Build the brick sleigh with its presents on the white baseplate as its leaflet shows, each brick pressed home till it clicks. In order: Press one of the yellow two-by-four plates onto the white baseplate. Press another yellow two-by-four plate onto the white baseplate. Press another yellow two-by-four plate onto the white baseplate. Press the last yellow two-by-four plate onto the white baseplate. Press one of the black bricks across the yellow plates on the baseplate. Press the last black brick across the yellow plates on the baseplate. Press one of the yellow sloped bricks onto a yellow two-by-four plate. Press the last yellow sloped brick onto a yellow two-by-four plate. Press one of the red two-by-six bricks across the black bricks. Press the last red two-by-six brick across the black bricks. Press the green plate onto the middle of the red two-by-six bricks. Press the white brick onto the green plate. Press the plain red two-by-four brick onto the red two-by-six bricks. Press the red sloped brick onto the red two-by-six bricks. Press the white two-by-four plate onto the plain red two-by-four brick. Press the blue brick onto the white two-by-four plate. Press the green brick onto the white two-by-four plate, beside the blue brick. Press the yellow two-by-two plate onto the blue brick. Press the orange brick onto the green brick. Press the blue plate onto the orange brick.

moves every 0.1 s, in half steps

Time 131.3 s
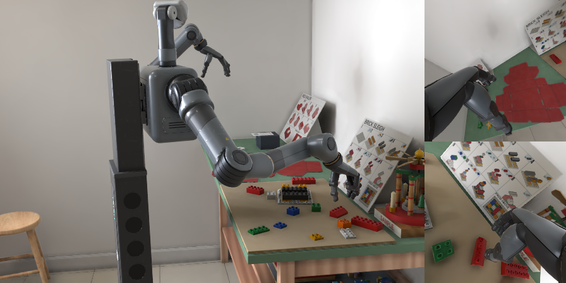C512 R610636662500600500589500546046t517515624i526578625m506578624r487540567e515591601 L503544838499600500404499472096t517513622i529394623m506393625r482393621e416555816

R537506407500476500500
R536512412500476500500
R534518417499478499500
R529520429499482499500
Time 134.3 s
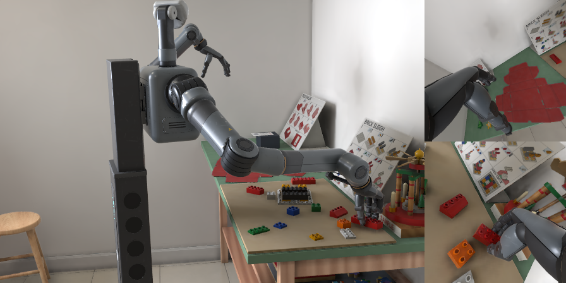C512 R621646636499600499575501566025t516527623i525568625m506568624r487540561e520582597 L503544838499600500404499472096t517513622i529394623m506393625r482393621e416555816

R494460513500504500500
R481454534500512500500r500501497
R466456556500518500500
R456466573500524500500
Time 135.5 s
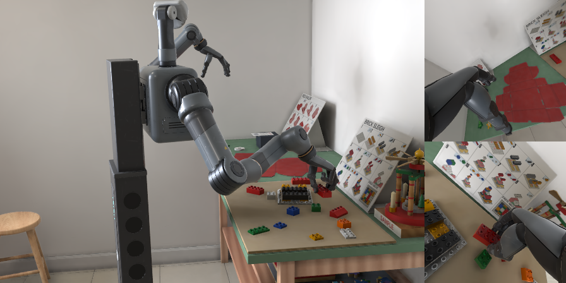C512 R593635684500600499599500516025t516527623i525568625m506568624r487542557e511600610 L503544838499600500404499472096t517513622i529394623m506393625r482393621e416555816

R450502589500528500500
R451502585500526500500
R456500579500524500500
R462500566500522500500e508516560
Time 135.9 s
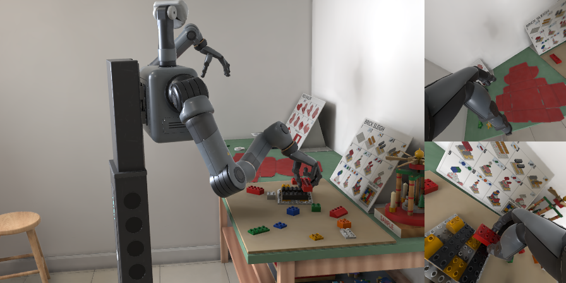C512 R582635702500600499600500497025t516527623i525568625m506568624r487542557e511607626 L503544838499600500404499472096t517513622i529394623m506393625r482393621e416555816

R472502553500516500500
R481508534500510500500
R488510519501506501500
hold
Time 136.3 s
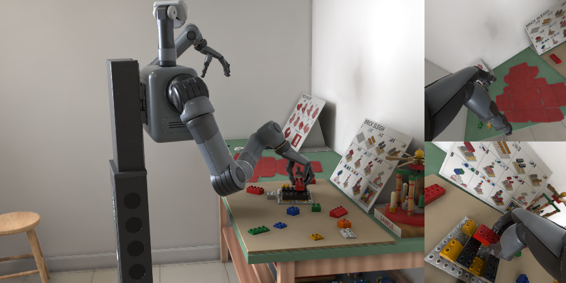C512 R578636709500600500599500489025t516527623i525568625m506568624r487542557e512609634 L503544838499600500404499472096t517513622i529394623m506393625r482393621e416555816

R499502501
hold
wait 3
Rt507539482m500479491r500501499
hold
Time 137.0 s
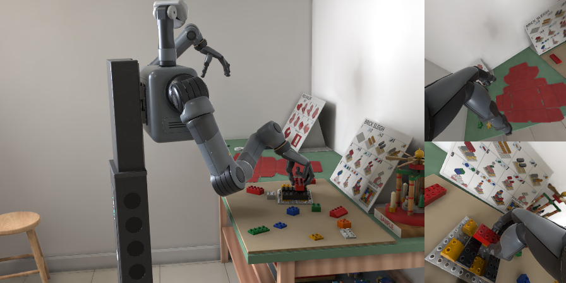C512 R578636709500600500599500490025t517527623i525568625m506568624r486543557e512609634 L503544838499600500404499472096t517513622i529394623m506393625r482393621e416555816

hold
R497508500499502499500
R496514502500502497500
R497512500
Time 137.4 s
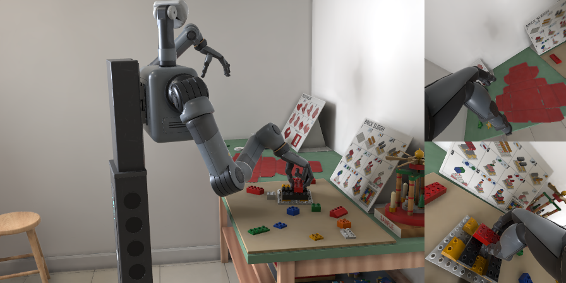C512 R578638709501600500599499489025t518526623i525568625m506568624r486543556e511610634 L503544838499600500404499472096t517513622i529394623m506393625r482393621e416555816

R501508499
R503506497
R503506497
R501510499
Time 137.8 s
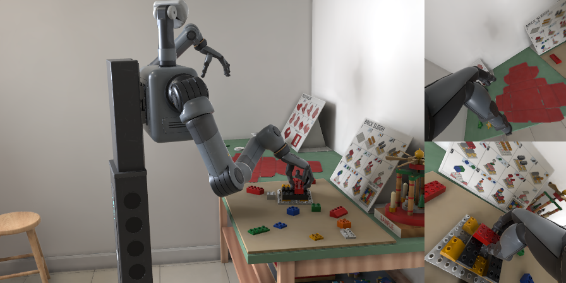C512 R578639708501600500599499489025t518526623i525568624m506567624r486543556e511610633 L503544838499600500404499472096t517513622i529394623m506393625r482393621e416555816

R500516500
R500526500
R500534500
R500538500t504540482i498479493m500481492
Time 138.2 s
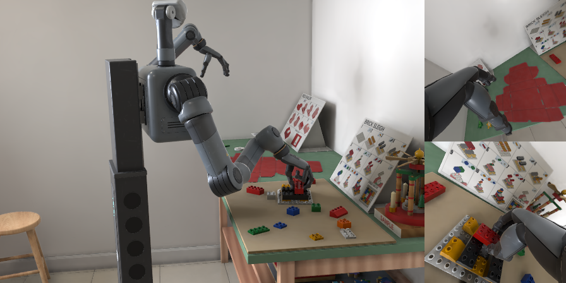C512 R578639709503600501599497489025t518526623i525568624m506567624r486543556e510610633 L502543837500600500404500472096t517513622i529394623m506393625r482393621e416555816

R500542500
hold
R499542499
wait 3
R499528499
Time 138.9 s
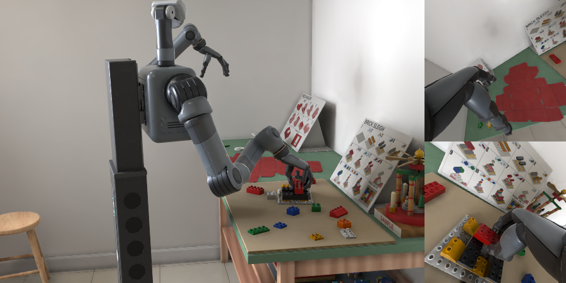C512 R578640709504600501599497488025t517526623i525568624m506567623r486543556e510610633 L502543837500600500404500472096t517513622i529394623m506393625r482393621e416555816

R499514499
R500508500
R499502499
R499502499
